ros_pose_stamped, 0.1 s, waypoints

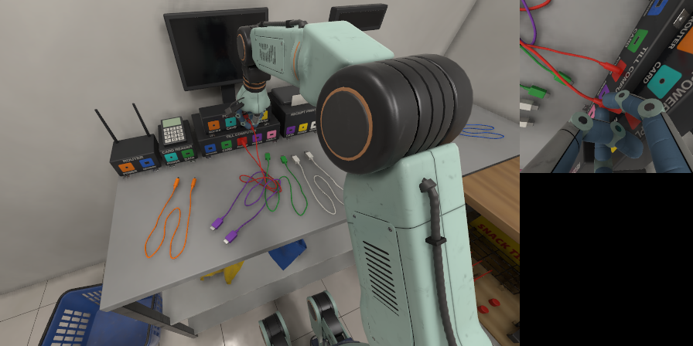R 627 8 116, 26 -1 -97, 97 -3 26, 16, tips 0 29 102, 10 -2 143, -9 -1 143. Base. Head -21 47. Camera 90 182 490, 64 -24 -73, -35 -94 0
pose: {position: {x: 0.6275, y: 0.0081, z: 0.1165}, orientation: {x: 0.711, y: 0.691, z: 0.091, w: 0.093}}
gripper: {position: 0.0161}
thumb: {thumb_x: 0.0000, thumb_y: 0.0286, thumb_z: 0.1021}
index: {index_x: 0.0098, index_y: -0.0020, index_z: 0.1434}
middle: {middle_x: -0.0094, middle_y: -0.0011, middle_z: 0.1434}
base: {forward: 0.0000, left: 0.0000, turn_left: 0.000}
head: {pan: -0.360, tilt: 0.820}

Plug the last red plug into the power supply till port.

pose: {position: {x: 0.6376, y: 0.0064, z: 0.1145}, orientation: {x: 0.711, y: 0.691, z: 0.091, w: 0.093}}
gripper: {position: 0.0210}
thumb: {thumb_x: 0.0000, thumb_y: 0.0284, thumb_z: 0.1012}
index: {index_x: -0.0122, index_y: -0.0044, index_z: 0.1301}
middle: {middle_x: 0.0124, middle_y: -0.0044, middle_z: 0.1302}
base: {forward: 0.0001, left: 0.0000, turn_left: 0.000}
head: {pan: -0.349, tilt: 0.820}
